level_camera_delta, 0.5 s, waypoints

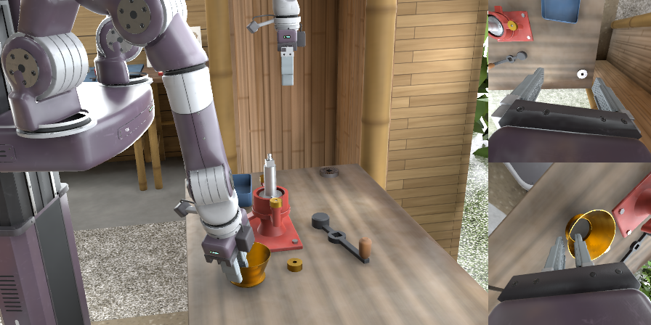R -37 503 783, 14 93 33, 37 -36 86, 22. L 103 234 1271, 0 100 1, 8 0 100, 94. Base. Camera 552, -2 35 94, 100 5 0

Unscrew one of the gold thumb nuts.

R498481494500501500500 L500500500 B500500500
